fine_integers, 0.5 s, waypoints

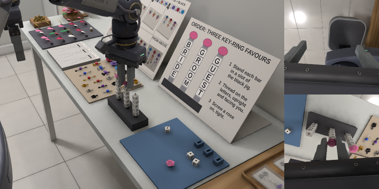R 528 89 120, 0 0 -100, -49 87 0, 20. L 261 217 230, 0 0 -100, 0 -100 0, 110. Base. Camera 230 -654 615, 35 75 -56, 91 -42 0
52840,8914,11966,8027,-30354,-32,1997,26146,21740,23001,31408,0,-31,11000,0,0,0

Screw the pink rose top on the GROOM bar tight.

52881,7559,14119,10124,-29734,54,3097,26143,21752,22997,31420,-1,-17,11000,0,1,0
